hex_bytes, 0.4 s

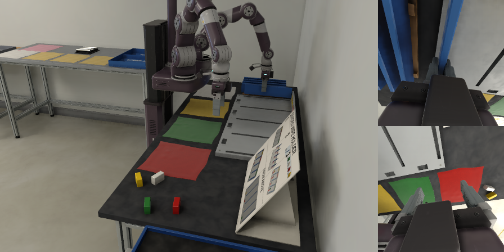R 126 506 1215, 0 100 0, -27 0 -96, 94. L 470 650 1869, 1 100 0, -26 1 -96, 18. Base. Camera 1567, 0 44 90, 100 0 0

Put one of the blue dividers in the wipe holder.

8008008008008008000007F080387C800800800FFE800800800
